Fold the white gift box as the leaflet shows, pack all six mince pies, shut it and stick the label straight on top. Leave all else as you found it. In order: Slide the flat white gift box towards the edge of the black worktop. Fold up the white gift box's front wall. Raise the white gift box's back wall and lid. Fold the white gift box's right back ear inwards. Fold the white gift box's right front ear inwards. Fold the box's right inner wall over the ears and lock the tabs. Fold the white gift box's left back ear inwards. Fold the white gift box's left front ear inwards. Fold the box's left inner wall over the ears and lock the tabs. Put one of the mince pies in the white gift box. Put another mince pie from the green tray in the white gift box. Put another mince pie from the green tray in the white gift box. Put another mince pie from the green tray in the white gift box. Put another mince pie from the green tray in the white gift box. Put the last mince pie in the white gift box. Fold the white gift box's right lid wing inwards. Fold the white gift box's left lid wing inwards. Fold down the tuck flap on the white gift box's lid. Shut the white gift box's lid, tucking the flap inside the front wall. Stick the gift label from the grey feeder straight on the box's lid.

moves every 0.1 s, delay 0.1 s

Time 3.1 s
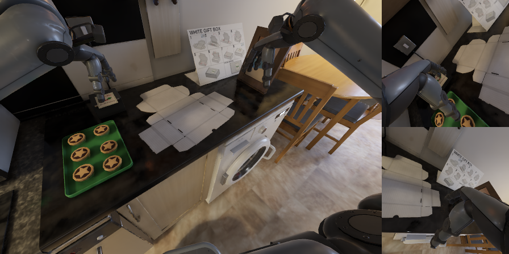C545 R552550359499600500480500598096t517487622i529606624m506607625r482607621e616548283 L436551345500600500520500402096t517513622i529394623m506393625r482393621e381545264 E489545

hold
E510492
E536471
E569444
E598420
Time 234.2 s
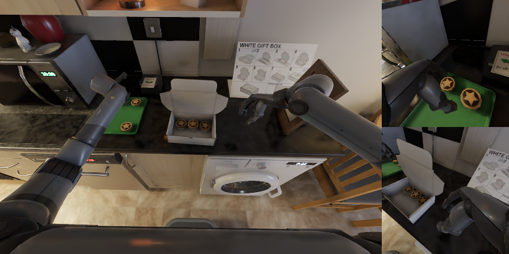C552 R555606344460590483482511598036t517521624i526573624m506573625r487541566e624569250 L403628400520594527581499441047t517497624i527411625m506456575r487460567e408597280 E501552

L485502511
hold
L500500500
hold
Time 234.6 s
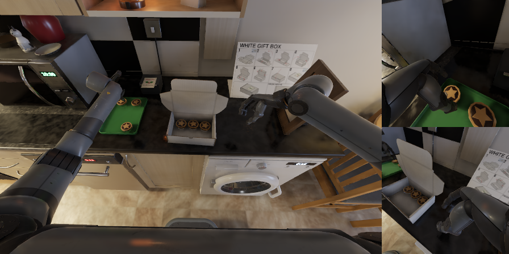C552 R555606344460590483482511598036t517521624i526573624m506573625r487541566e624569250 L397629404520594528582500442047t517497624i527411625m506456575r487460567e408593285 E501552

hold
hold
hold
L500514501
L499527502
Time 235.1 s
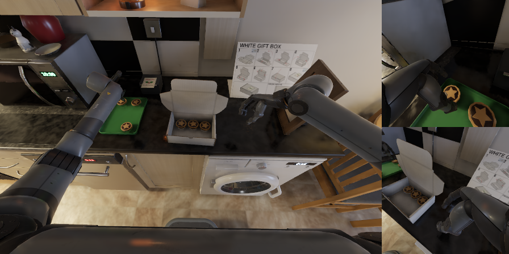C553 R555606344460590483482511598036t517521624i526573624m506573625r487541566e624569250 L397629404520594528582500442047t517497624i527411625m506456575r487460567e408593285 E501552

L499528502
L500521501
L500511500
hold
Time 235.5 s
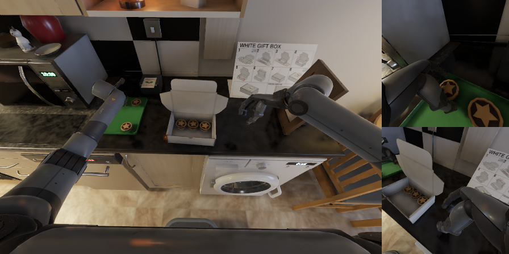C553 R555606344460590483482511598036t517521624i526573624m506573625r487541566e624569250 L396640405520594528582500442047t517497624i527411625m506456575r487460567e411594285 E501552

L500500500
L500500500t500499500i500503500
Lt500497500i499505500
Li499505500
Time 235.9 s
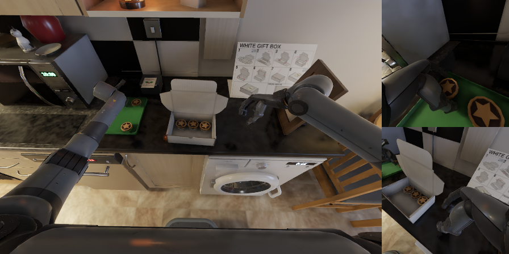C552 R555606344460590483482511598036t517521624i526573624m506573625r487541566e624569250 L396641405520594528582500442046t517496624i527411625m506456575r487460567e412594286 E501552

Lt500497500i500505500
Lt500497500i500505500
Li500505500
Lt500498500i500505500
